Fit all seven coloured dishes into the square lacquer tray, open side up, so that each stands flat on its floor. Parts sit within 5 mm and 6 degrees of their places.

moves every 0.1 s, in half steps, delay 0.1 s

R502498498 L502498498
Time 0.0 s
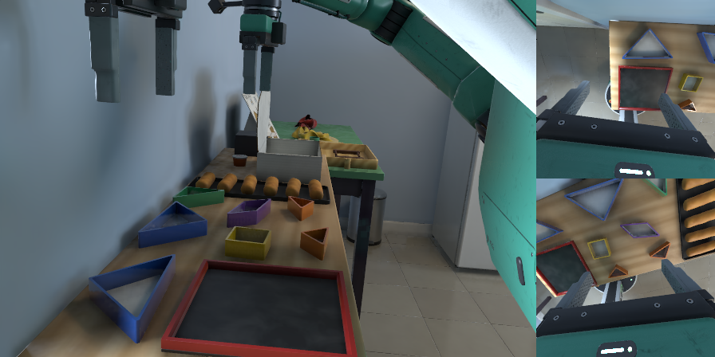C514 R497515465501600500522500598110e571472520 L467511369500600499523500597110e500471284

B500496498
B501485494
B502470490
B502457485
B502448481
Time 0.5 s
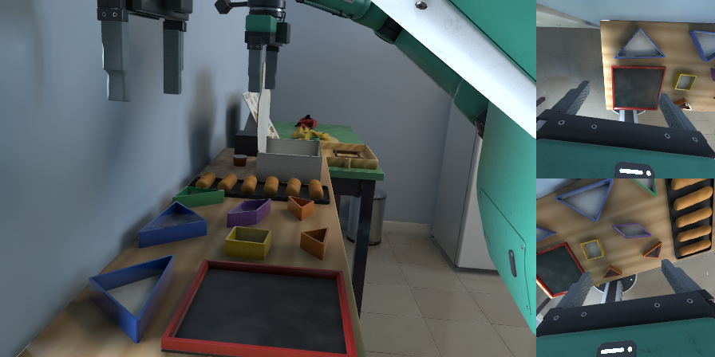C514 R500514475501600500524499597110e575472527 L468511379501600500525500597110e500471292

B503442479
B503441479
B502444479
B502452482
B502463486
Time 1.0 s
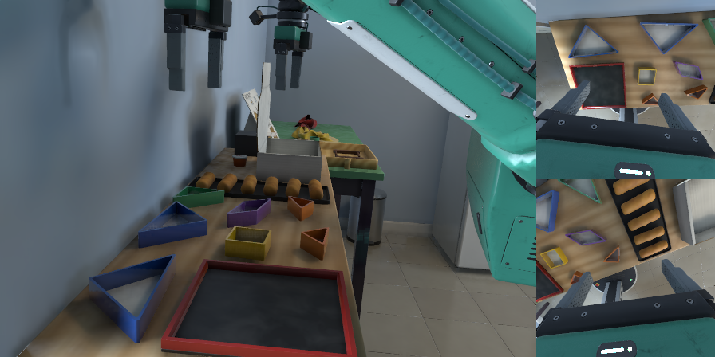C514 R514515515501600499531500595110e592472559 L476511422500600499532501595110e500471330

B501476491
hold
hold
hold
hold
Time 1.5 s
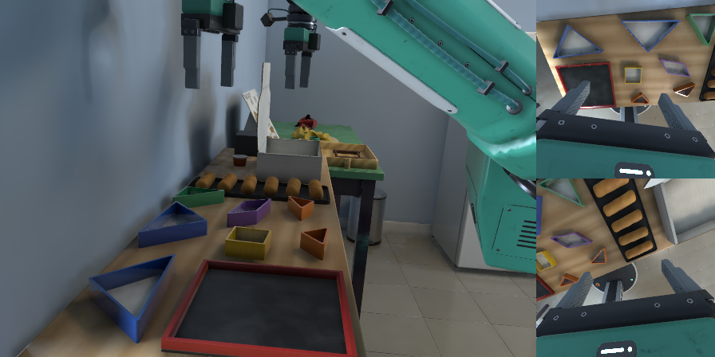C514 R518514523501600500533500594110e599471570 L478511431501600500534500594110e500471344

hold
hold
hold
hold
L498510512500494500460
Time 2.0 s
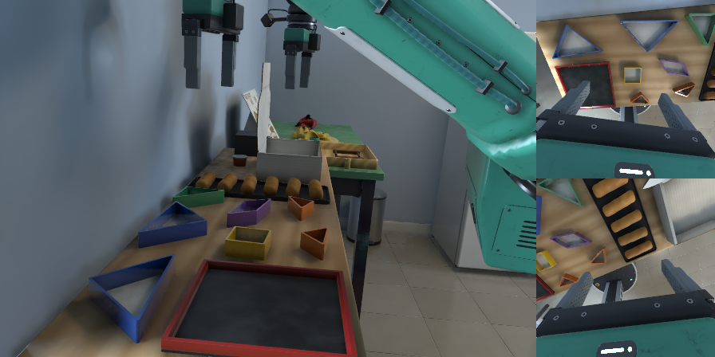C514 R519515525501600500533500594110e599472570 L478511433500600499534501594110e500471344

L496524534500484500460
L490544560500474500460
L486560580500466500460
L485572596502460500460e481514592
L485576602502456500472
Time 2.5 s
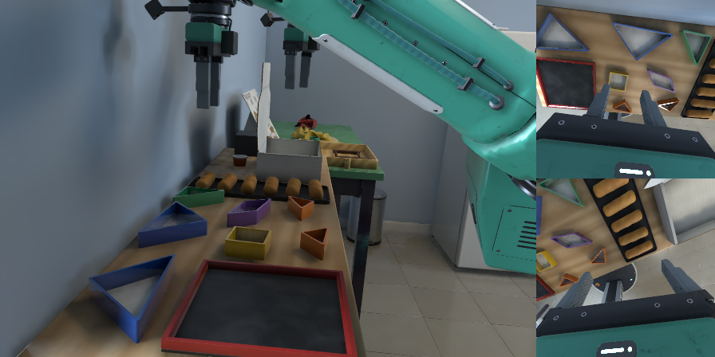C514 R519515525501600500533500594110e599472570 L475524450501600499509501600029e496474360

L485576604502454502500
L483576604502454502500
R502498498 L483576604502454502500
L483578604502454502500
L483580602502454502500
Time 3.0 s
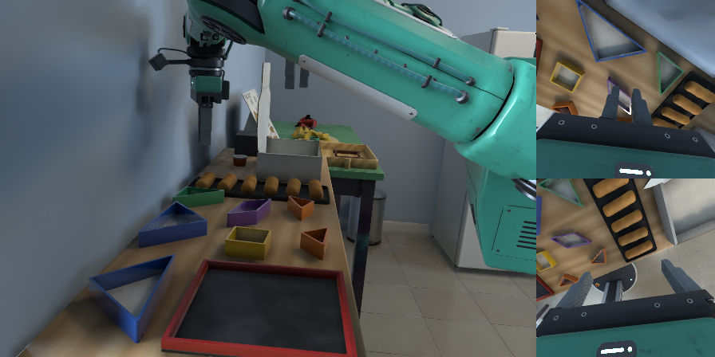C514 R519515525501600500533500594110e599472570 L469545479501600499466501594020e494483390

L485580596502456502500e515554612
L488582576502466502500e515556592
L492580552502476502500e510558566
L494564524502486500500e504548538
L498540508
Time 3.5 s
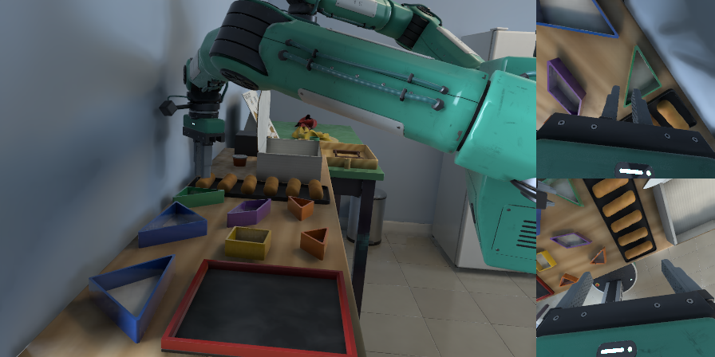C514 R519515525501600500533500594110e599472570 L466565496500600499442501582020e497494409

L498516500
L502504498
hold
hold
hold
hold
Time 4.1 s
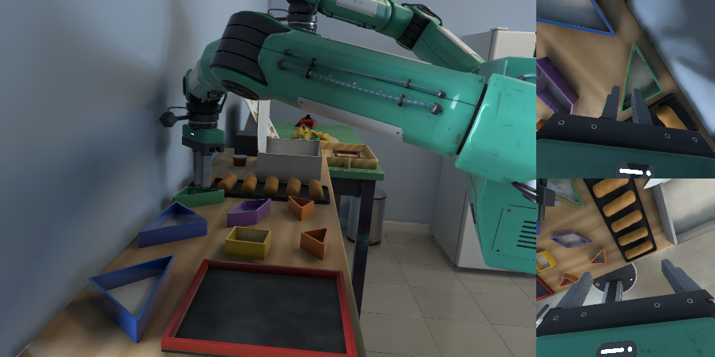C514 R519515525501600500533500594110e599472570 L466569497500600500442500581020e497498411

L502496496
L504496494
hold
hold
hold
L496506496500500502500
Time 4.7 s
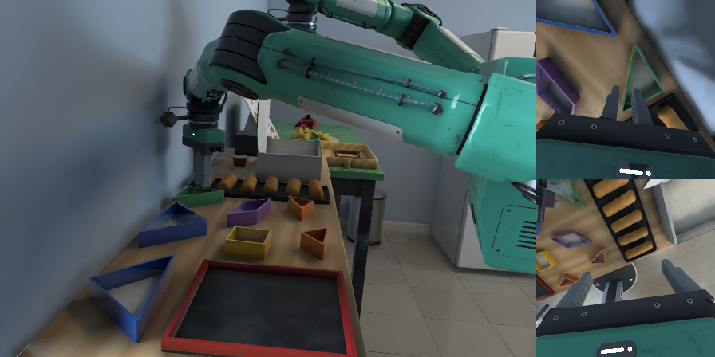C514 R519515525501600500533500594110e599472570 L466569497500600500442500581020e496498410

L490516496
L492526496
L498528498
L502526498
L502520496
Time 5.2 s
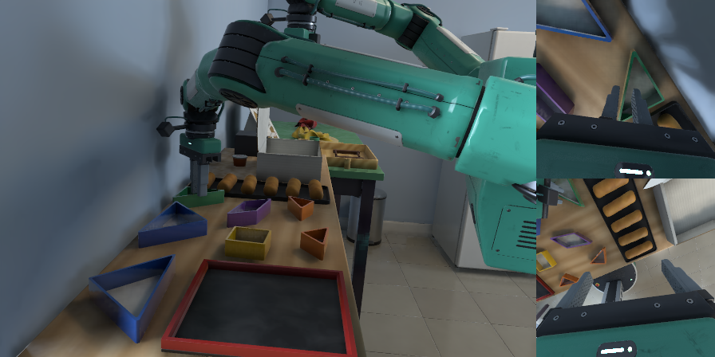C514 R519515525501600500533500594110e599472570 L464576497500600500442500581020e496501411

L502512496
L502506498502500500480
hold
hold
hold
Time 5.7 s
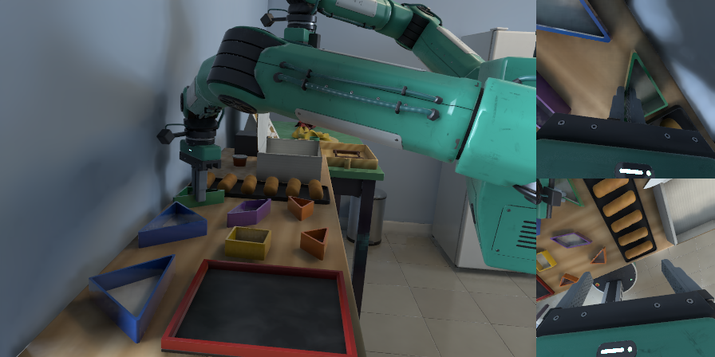C514 R519515525501600500533500594110e599472570 L465578497500600500442500581006e496503411

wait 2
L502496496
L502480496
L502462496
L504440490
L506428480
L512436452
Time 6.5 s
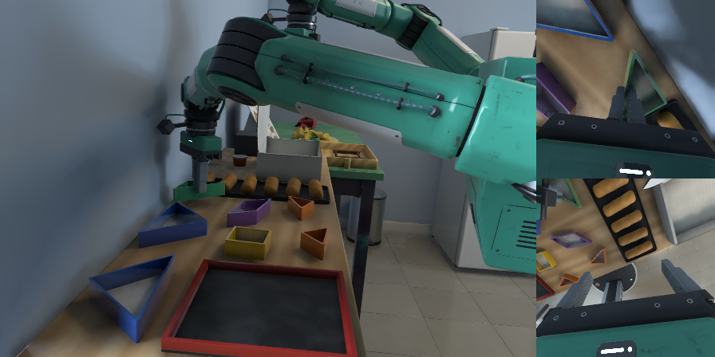C514 R519515525501600500533500594110e599472570 L465571496500600500442499581008e496499409

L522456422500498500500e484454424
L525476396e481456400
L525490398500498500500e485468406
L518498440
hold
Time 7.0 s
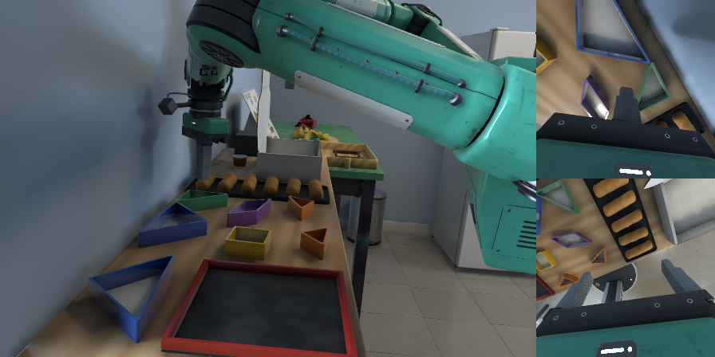C514 R519515524501600500533500594110e599472570 L470561476499600501441498581000e492486387

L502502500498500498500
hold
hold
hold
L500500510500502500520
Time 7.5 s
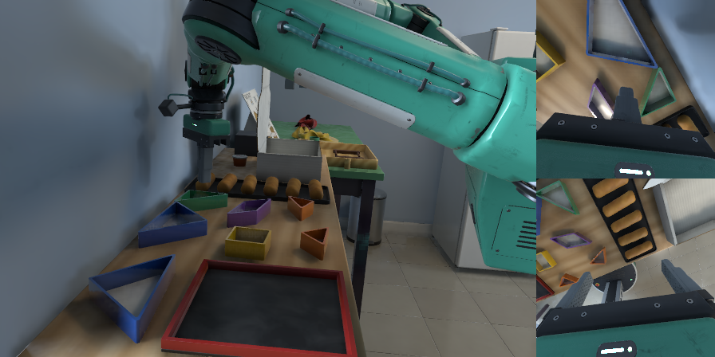C514 R519515525501600500533500594110e599472570 L471561474499600500440500580000e492486385

L496504526
L492510546500504500500
L488514558500506500500
L490518554
L494520540502504500500
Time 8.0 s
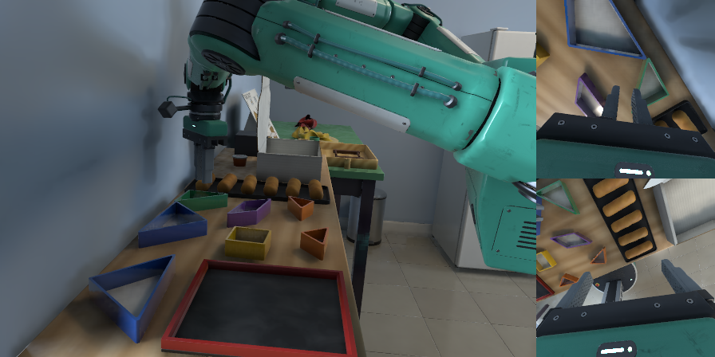C514 R519515525501600500533500594110e599472570 L468564485500600500443500582020e494492398

L496520522
L500520506
L500510498
hold
L502498498
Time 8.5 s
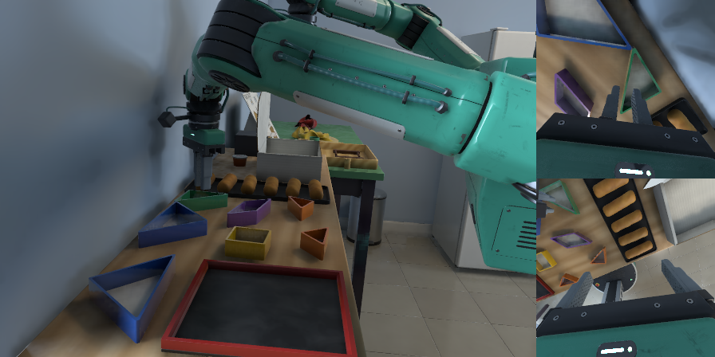C514 R519515525501600500533500594110e599472570 L467568489500600500444500583020e494495402

hold
L502500498
L500510498
L500522498498500500500
L500530498
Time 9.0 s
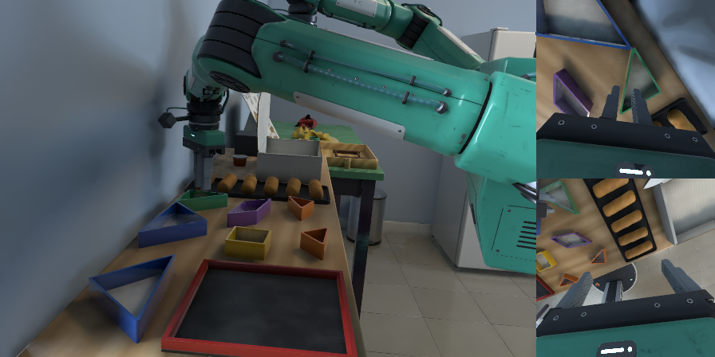C514 R519515525501600500533500594110e599472570 L467570490500600500444500583020e494496402

L500530498
L500526498
L502520498
L502512498
L502506498
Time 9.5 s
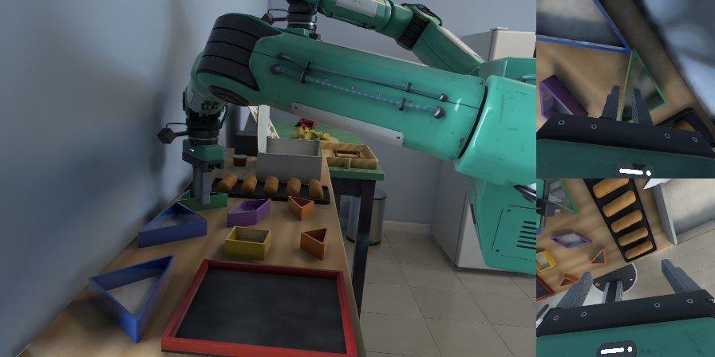C514 R519515525501600500533500594110e599472570 L467577490500600499444501583020e493500403

hold
hold
L500498496500500500480
hold
hold
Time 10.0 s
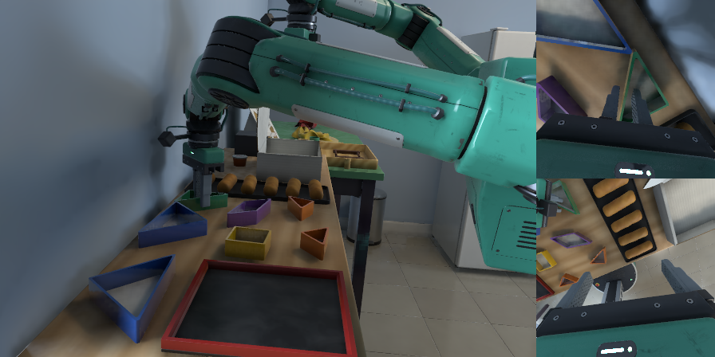C514 R519515525501600500533500594110e599472570 L467578490500600499445501583006e493500403

L502498498
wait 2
L502496498
L502482498
L502464498
L502440496e508468496
L504424492
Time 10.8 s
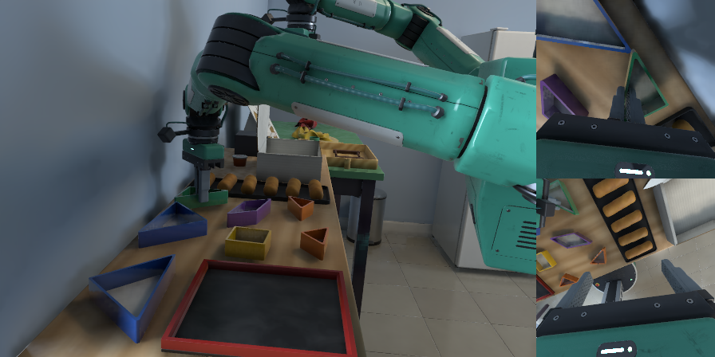C514 R519515525501600500533500594110e599472570 L467573490500600499444501583005e494496403

L510432482
L518450468
L526472448
L536484432
L540492426
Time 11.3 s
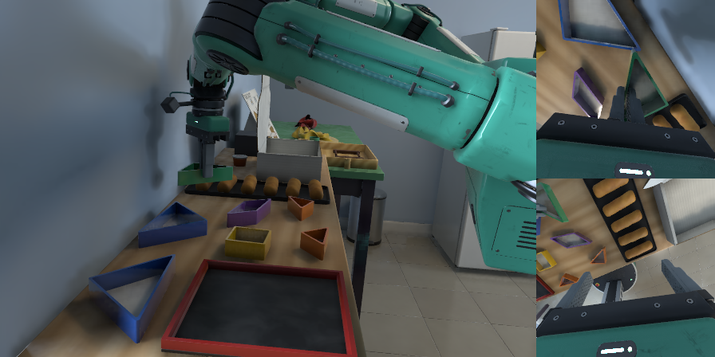C514 R519515525501600500533500594110e599472570 L472560481500600500444500583005e493487390

L538492430
L528494448
L516496468
L508498484500500500500
Le502496500
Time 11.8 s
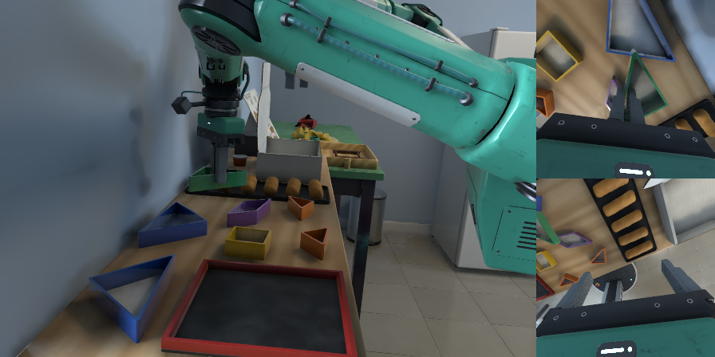C514 R519515525501600500533500594110e599472570 L479559468500600500445500583005e492483379

hold
hold
hold
B498507500
B495518500
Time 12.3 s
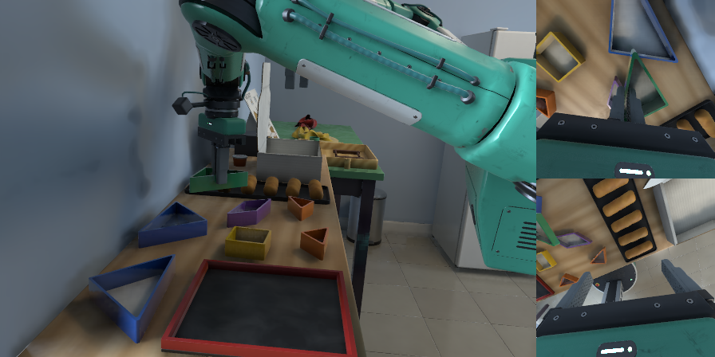C514 R519515525501600500533500594110e599472570 L479559468500600500444500583005e492482379

B492531500
B489542501
B487551501
B486556501
B485560501
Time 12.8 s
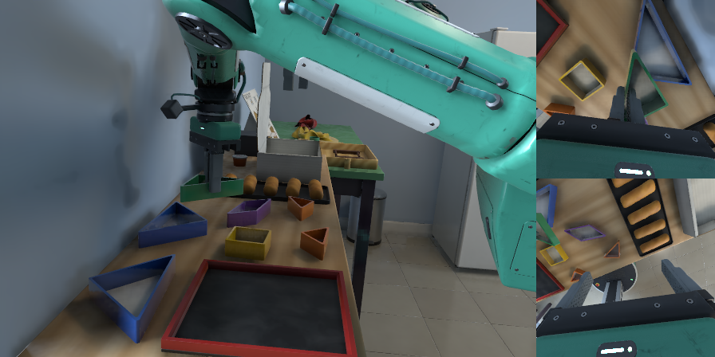C514 R517514505501600500533500594110e597472551 L477559449500600500444500583005e491482359

B484560501
B485558501
B486552501
B488544501
B491534501
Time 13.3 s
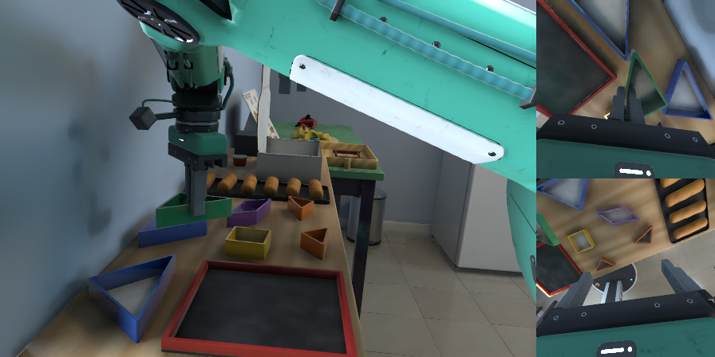C514 R513514470501600500533500594110e594472515 L474559413500600500444500583005e488483323

B495522500
hold
hold
hold
hold
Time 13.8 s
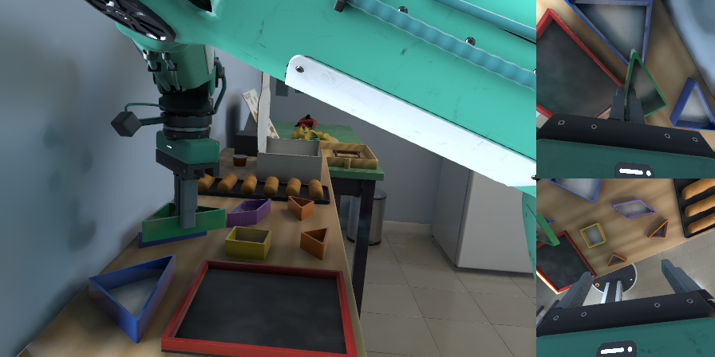C514 R512515463501600500533500594110e593472509 L473559406500600500444500583005e487483317

hold
hold
hold
hold
L518500492500498500500
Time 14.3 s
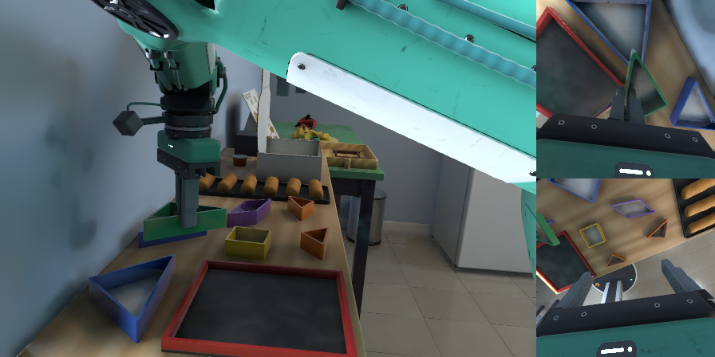C514 R513515463501600500533500594110e593472509 L473559406500600500444500583005e487483317

L536500484500494500500
L554502474500490500500
L566506468500488500500
L562514472500490500500
L546520480502492498500
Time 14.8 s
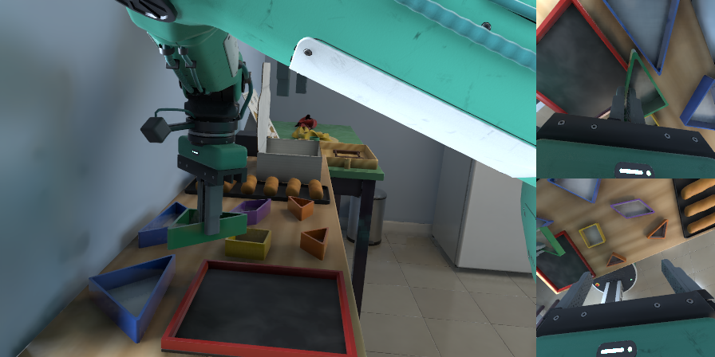C514 R513515463501600500533500594110e593472509 L484560402500600500439500579005e488480313

L524524488e498504500
L510524494500498500500e498506506
L504514498
hold
hold
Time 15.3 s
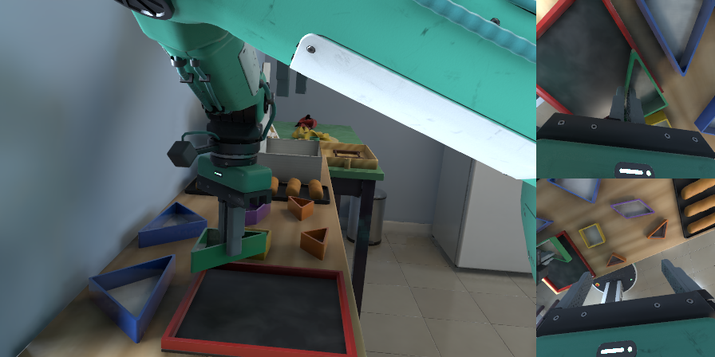C514 R513515463501600500533500594110e593472509 L490566399500600500436500577005e488480312

hold
R506510506500502500460 L504496500
R510528518500504500460 L506498504
R516550536500506500460 L508502506
R522566550500508500460 L508508506
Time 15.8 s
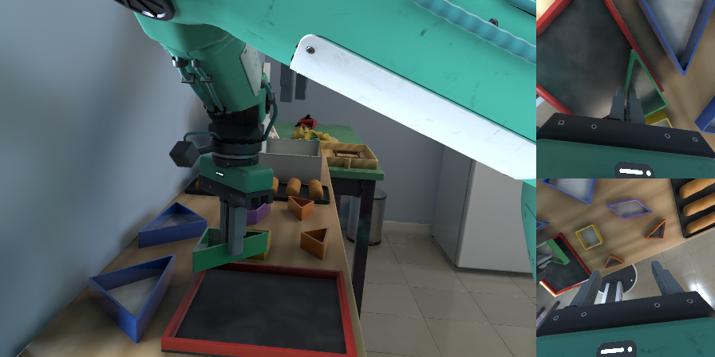C514 R514521467501600500535500594062e596476512 L491567400500600500436500577005e488480313

R524580560500510502460e540546532 L506514502
R528590566502510502479e544548530 L504520498
R528590566502510500500e544554530 L502522498
R528590566500510500500e542554526 L500522498
R526592564500510500500e540550522 L500520498
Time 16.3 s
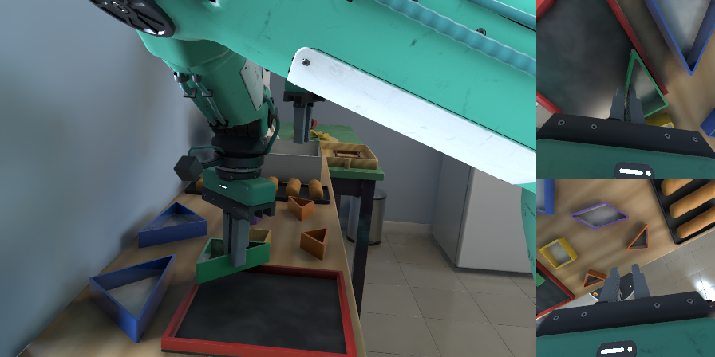C514 R521542484501600500543500590021e606487519 L492572401500600500436500577005e487482314

R526594560502510500500e532546516 L502520496500500500500
R520588542502508502500e520538510 L502514496
R512576524 L500510496
R506554510 L500506498
R502534502 L502504498500500500515
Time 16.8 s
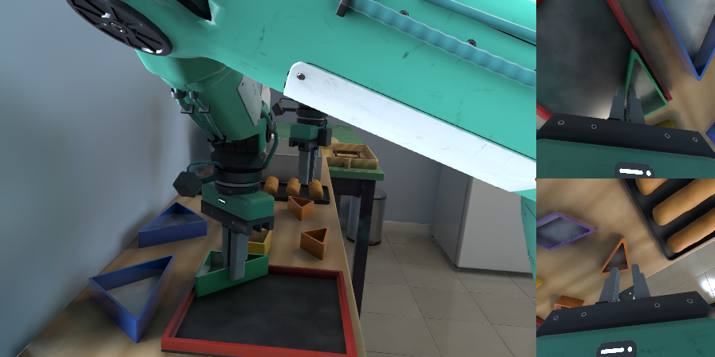C514 R526566496500600500549500587021e615499523 L491576401500600500436500577005e486485315

R500514498
R500500496500502500500
R502496496
L500496498
L500478498
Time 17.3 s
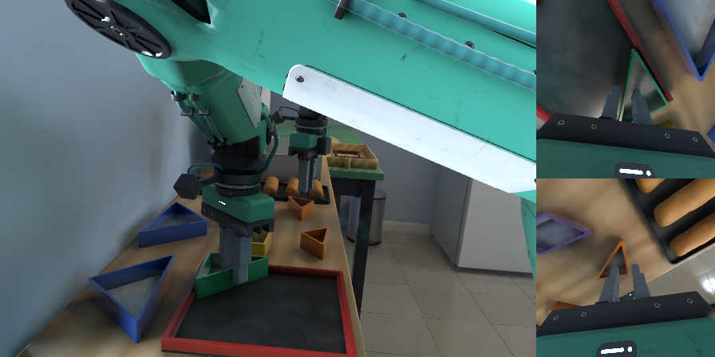C514 R526569496500600500550500587021e614500523 L491576401500600500436500577020e486485316

L498456498
L490430508
L476412520e514468508
L454408540e514474528
L436412556e510486546
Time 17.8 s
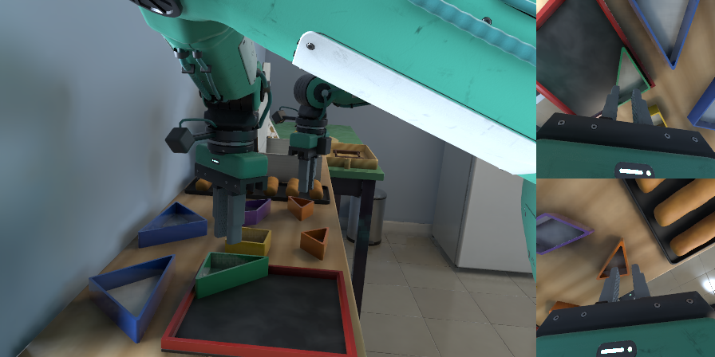C514 R526569496500600500549500587021e614500523 L487560404500600500436500577020e488480315

L428414564e510494560
L428416562e512498566
L434422556e516500568
L442432548
L460452534502500502500
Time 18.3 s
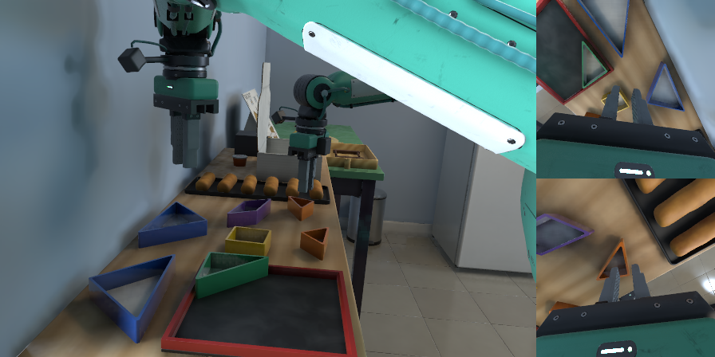C514 R526569496500600500549500587021e614500523 L468538421501600499436501577020e492477330

L476470520
L490486506
hold
hold
hold
hold
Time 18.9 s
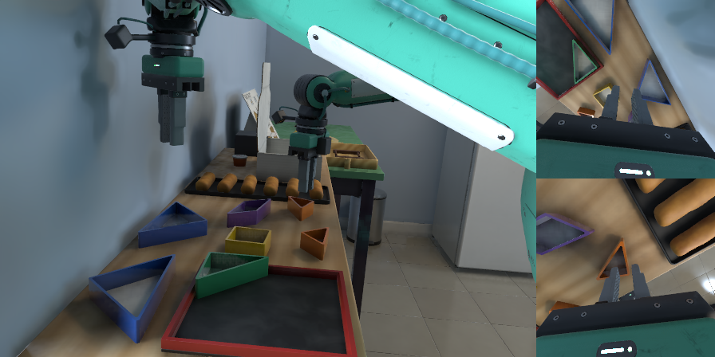C514 R526569496500600500549500587021e614500523 L464533425500600500436500577020e494477337

R502496496 L500500496
hold
L500498496
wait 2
R500510500502498500500
R500522502
R500528502
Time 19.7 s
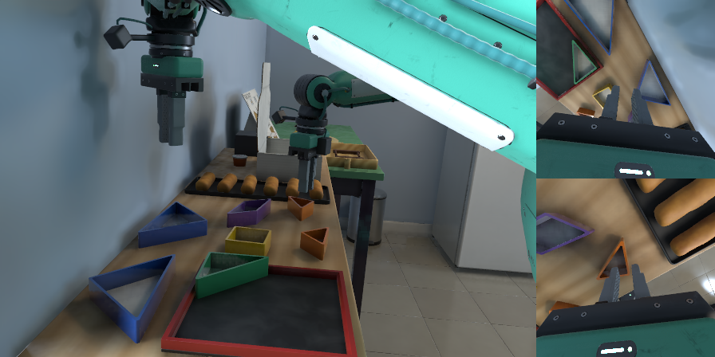C514 R526570496500600500549500587021e614500523 L463533425500600500436500577020e494477337

R502528500
R502526498
R502520496
R502512496
R502508498500498500480
